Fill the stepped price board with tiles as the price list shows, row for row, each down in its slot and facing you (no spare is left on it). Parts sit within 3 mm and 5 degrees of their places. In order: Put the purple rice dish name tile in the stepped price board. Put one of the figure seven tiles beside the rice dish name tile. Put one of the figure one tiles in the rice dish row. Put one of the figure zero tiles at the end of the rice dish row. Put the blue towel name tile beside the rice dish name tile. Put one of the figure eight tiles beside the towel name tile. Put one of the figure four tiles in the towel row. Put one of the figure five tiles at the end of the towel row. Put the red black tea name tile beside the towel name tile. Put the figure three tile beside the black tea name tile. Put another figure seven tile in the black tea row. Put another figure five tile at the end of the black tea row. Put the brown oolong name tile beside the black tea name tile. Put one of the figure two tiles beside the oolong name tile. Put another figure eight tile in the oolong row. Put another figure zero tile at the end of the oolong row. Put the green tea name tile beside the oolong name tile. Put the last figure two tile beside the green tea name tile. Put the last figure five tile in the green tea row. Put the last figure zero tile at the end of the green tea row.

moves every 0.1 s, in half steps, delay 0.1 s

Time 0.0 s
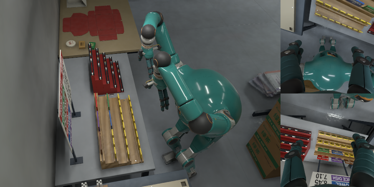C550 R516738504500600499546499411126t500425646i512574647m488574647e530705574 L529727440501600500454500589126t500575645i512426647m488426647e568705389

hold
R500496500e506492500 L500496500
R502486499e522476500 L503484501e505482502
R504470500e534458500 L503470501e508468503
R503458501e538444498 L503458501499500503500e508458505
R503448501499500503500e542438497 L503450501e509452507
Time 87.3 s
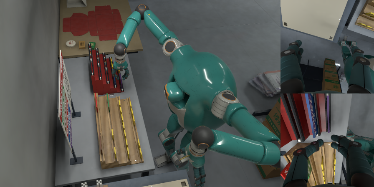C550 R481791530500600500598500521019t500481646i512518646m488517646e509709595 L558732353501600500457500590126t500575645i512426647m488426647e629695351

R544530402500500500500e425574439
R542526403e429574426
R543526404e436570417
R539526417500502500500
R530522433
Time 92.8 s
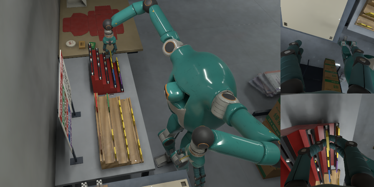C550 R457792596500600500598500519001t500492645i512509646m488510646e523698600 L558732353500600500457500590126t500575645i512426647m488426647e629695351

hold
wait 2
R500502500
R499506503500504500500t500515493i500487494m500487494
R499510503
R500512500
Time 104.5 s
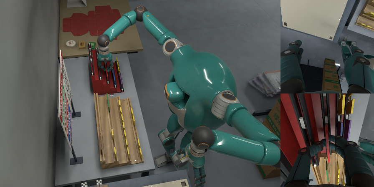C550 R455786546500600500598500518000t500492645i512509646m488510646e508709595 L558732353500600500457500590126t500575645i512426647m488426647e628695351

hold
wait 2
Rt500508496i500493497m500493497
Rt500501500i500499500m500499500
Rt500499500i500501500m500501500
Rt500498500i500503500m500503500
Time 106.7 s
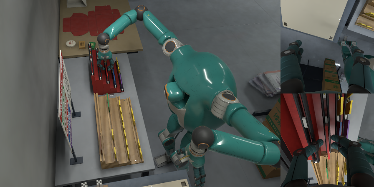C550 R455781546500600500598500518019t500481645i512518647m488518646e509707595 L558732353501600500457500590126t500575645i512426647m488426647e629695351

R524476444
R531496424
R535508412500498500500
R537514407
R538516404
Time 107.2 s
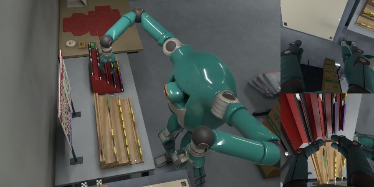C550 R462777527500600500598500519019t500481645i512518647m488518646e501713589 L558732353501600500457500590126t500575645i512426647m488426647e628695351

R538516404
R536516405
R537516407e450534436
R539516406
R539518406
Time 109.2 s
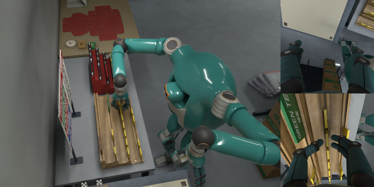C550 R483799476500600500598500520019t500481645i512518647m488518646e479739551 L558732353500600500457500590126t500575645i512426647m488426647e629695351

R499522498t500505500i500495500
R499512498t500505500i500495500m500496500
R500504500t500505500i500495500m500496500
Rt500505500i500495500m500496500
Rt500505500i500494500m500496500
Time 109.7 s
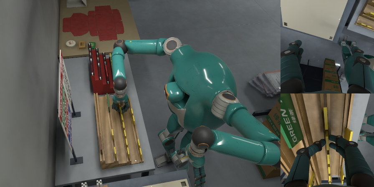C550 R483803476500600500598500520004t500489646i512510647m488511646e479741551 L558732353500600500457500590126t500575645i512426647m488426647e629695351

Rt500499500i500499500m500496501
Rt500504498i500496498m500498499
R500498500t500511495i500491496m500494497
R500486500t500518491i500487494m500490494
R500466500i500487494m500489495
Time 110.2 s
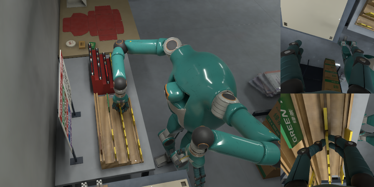C550 R483802476500600500598500520002t500491645i512509647m488510646e479741551 L558732353501600500457500590126t500575645i512426647m488426647e629695351

R500438500t500517492i500486494m500488495
R500418500t500516492
R497418508
R493430522
R486446546
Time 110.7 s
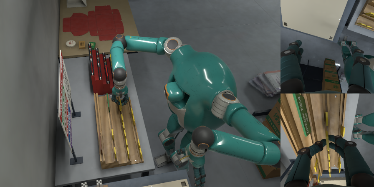C550 R482783478499600500598501520001t500492645i512509647m488510646e478731553 L558732353501600500457500590126t500575645i512426647m488426647e629695351

R477458569e519458568
R469470587
R466478596
R466484601
R466486601501500497500
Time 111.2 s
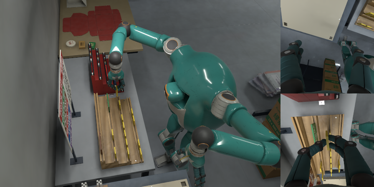C550 R474775501499600499598501520001t500492645i512509647m488510646e488721575 L558732353500600500457500590126t500575645i512426647m488426647e628695351

R466484601
R466484601
R466484601
R466484601
R465484599
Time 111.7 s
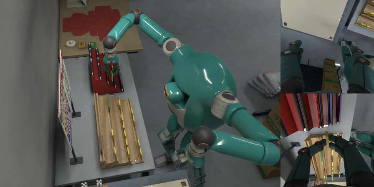C550 R465771526500600500598500520000t500492645i512509647m488510646e502712589 L558732353500600500457500590126t500575645i512426647m488426647e628695351

R465484599
R465484599
R465486599
R468494596
R470504589
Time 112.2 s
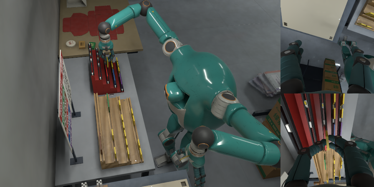C550 R455767556500600500598500519000t500492645i512509647m488510646e517700597 L558732353500600500457500590126t500575645i512426647m488426647e628695351

R477522569
R482538548
R491552527
R495558510
R499544503
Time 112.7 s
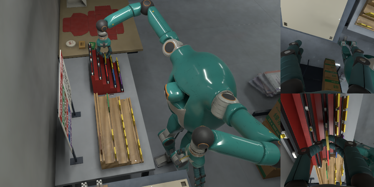C550 R451778567500600500598500520000t500492645i512509647m488510646e517701598 L558732353501600500457500590126t500575645i512426647m488426647e628695351

R500524500
R499510498
hold
R500502500
hold
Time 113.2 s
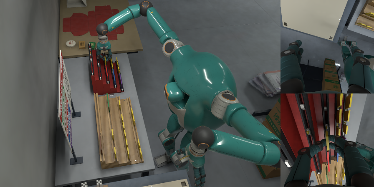C550 R451781567500600500598500519000t500492645i512509647m488510646e516702598 L558732353501600500457500590126t500575645i512426647m488426647e628695351

hold
R500502500500502500500
R501506502500506500500
R501510502499506498500
R501510502
R500510500i500485493
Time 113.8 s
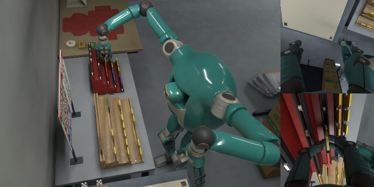C550 R451783568501600500599499516000t500492645i512509647m488510646e516703598 L558732353501600500457500590126t500575645i512426647m488426647e628695351

R498510501
R497512499
R497510499
R499510498
R499510498
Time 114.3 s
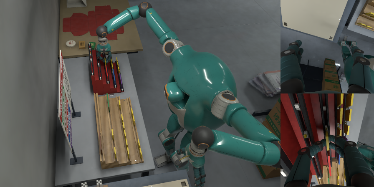C550 R450786567500600500599500516000t500492645i512509647m488510646e515704598 L558732353501600500457500590126t500575645i512426647m488426647e628695351

R499508498
hold
hold
R500500500
hold
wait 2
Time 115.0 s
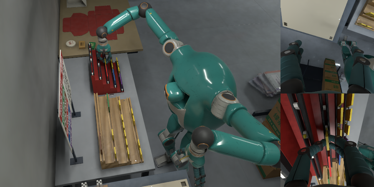C550 R450786567500600500599500516001t500491645i512509647m488510646e515704597 L558732353501600500457500590126t500575645i512426647m488426647e628695351

Rt500509496i500491496m500492497
Rt500502499i500498499m500499499
Rt500499500i500501500m500501500
Rt500498500i500502500m500503500
Rt500497500i500503500m500503500
Rt500493500i500507500m500506500
Rt500493500i500507500
hold
Ri500502500
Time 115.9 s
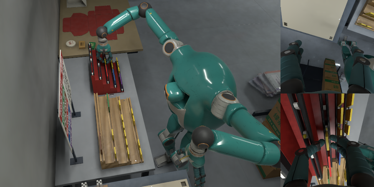C550 R450786567500600500599500516015t500484645i512515647m488516646e515704597 L558732353501600500457500590126t500575645i512426647m488426647e628695351

hold
hold
hold
R500486500
R499470498
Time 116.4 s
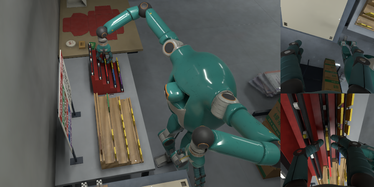C550 R450786567501600500599499516019t500482645i512517647m488518646e515704597 L558732353501600500457500590126t500575645i512426647m488426647e628695351

R503448492
R509434484
R514436469501500502500
R521454449
R530476428
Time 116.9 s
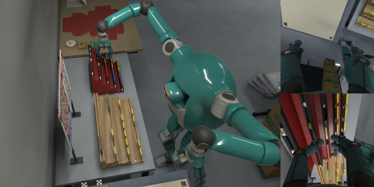C550 R453772562499600500599501516019t500482645i512517647m488518646e517700597 L558732353500600500457500590126t500575645i512426647m488426647e628695351

R537494413
R539510406
R539520401
R540526403500498500500
R540528403
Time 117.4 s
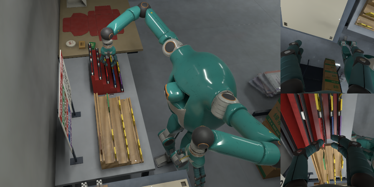C550 R463773538500600500599500517019t500482645i512517647m488518646e509707594 L558732353501600500457500590126t500575645i512426647m488426647e628695351

R538526404
R538526404e443546458
R540526403e441548446
R542526403
R541530401
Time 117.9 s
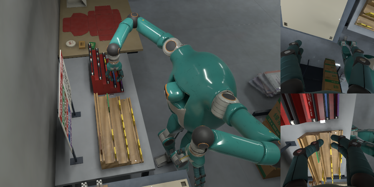C550 R474779512500600500598500518019t500482645i512517647m488518646e493722581 L558732353500600500457500590126t500575645i512426647m488426647e628695351

R539526401
R540526403
R542526403
R541526401
R540526403
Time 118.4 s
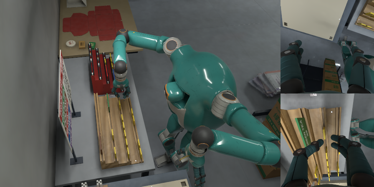C550 R484786488500600500598500518019t500482645i512517647m488518646e482733562 L558732353501600500457500590126t500575645i512426647m488426647e628695351

R541526405498498501500
R542526403
R542526403
R542524403
R541524405
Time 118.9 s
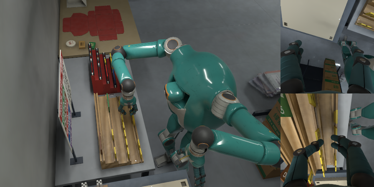C550 R495793461500600500598500519019t500482645i512517647m488518646e477742533 L558732353501600500457500590126t500575645i512426647m488426647e628695351

R542526403
R542526403
R541526405
R535522418500498500500
R529520435
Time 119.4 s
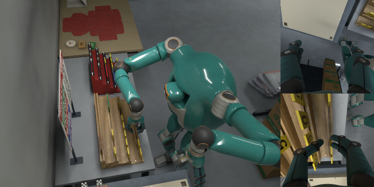C550 R507800433500600500598500519019t500482645i512517647m488518646e484747502 L558732353501600500457500590126t500575645i512426647m488426647e628695351

R518516459
R508512482
R502506495
R500504500
R500502500
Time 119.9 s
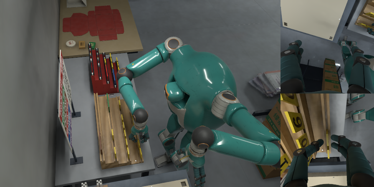C550 R510804425500600500598500520019t500482645i512517647m488518646e487748496 L558732353501600500457500590126t500575645i512426647m488426647e629695351

hold
hold
R501512497
R501526497500498500500t500504500i500495500m500496500
R501528497t500505500i500494500
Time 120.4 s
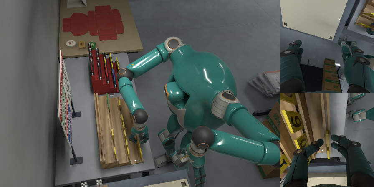C550 R511807425500600500598500520017t500483645i512517647m488517646e488750496 L558732353501600500457500590126t500575645i512426647m488426647e629695351

R499520498t500505500i500494500m500496500
R500512500t500505500i500494499m500496500
Rt500505500i500494499m500496500
Rt500505500i500494500m500496500
Rt500499500i500499500m500495500
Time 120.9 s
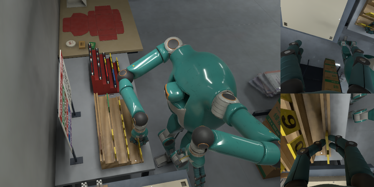C550 R511809425500600500598500521004t500489646i512509647m488511646e488751496 L558732353501600500457500590126t500575645i512426647m488426647e629695351

Rt500499499i500500499m500495500
Rt500505498i500496498m500498499
R500498500t500513495i500491497m500496497
R500484500t500519492i500487495m500492495
R499468503t500518492i500486494m500488495
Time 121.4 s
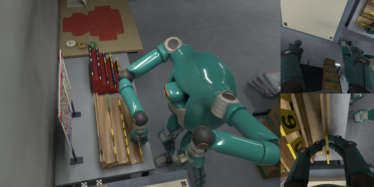C550 R511809425500600500598500521002t500490645i512509647m488510646e488751496 L558732353501600500457500590126t500575645i512426647m488426647e629695351

R494454513i500485493m500488495
R487450528t500516492
R476454556m500487494
R468462579
R462466592
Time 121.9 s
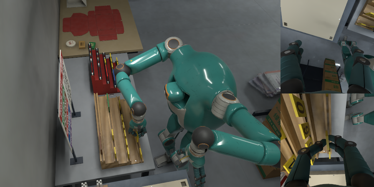C550 R507797434500600500598500521000t500492645i512509647m488510646e484746502 L558732353500600500457500590126t500575645i512426647m488426647e629695351

R460466597
R460468597
R460470597
R460468597
R461470599
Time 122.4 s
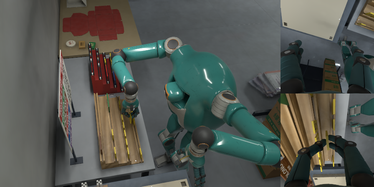C550 R496788460500600500598500521000t500492645i512509647m488510646e477741528 L558732353500600500457500590126t500575645i512426647m488426647e629695351

R462472596
R462472596
R460472597
R461474599
R461474600
